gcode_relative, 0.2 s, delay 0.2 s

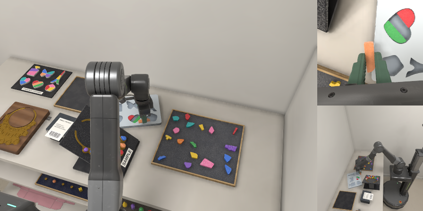R 628 87 65, 0 -1 -100, 86 51 0, 14. Base. Camera -178 -249 1084, 65 21 -73, 29 -96 -2

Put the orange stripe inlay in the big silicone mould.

G91 G1 X12.9 Y24.6 Z-12.3 A0.1 B-0.3 C13.2 S9.0
